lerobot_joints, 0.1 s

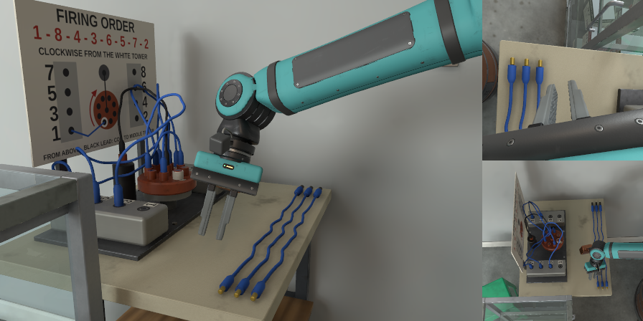R joints 29 3 106 26 70 51, 652 -222 883, 24 34 -91, 97 -2 24, 18. Camera 571 387 1142, 5 -97 -22, -100 -5 0
{"j1.pos": 28.9, "j2.pos": 3.4, "j3.pos": 106.2, "j4.pos": 25.9, "j5.pos": 69.6, "j6.pos": 50.9, "grip.pos": 17}

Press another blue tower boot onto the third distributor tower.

{"j1.pos": 29.6, "j2.pos": 3.0, "j3.pos": 107.3, "j4.pos": 26.8, "j5.pos": 74.3, "j6.pos": 60.0, "grip.pos": 17}
